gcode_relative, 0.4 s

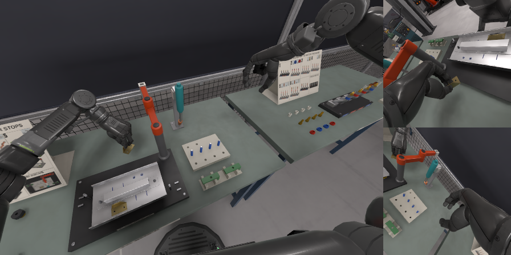R 449 -284 372, 0 1 -100, 82 57 0, 34, tips 15 23 125, 24 71 126, 6 72 126, -10 40 66, -21 39 59. L 470 218 120, 1 0 -100, 42 91 1, 0, tips 15 -39 124, 24 -52 125, 7 -52 125, -10 -42 56, -22 -42 51. Base. Head -9 47. Camera 71 -13 615, 67 -11 -73, -15 -99 0

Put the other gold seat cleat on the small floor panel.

T1 G91 G1 X0.3 Y-0.1 Z-0.2 A0.0 B0.0 C0.0 S33.7
T2 G91 G1 X-2.7 Y-0.5 Z2.6
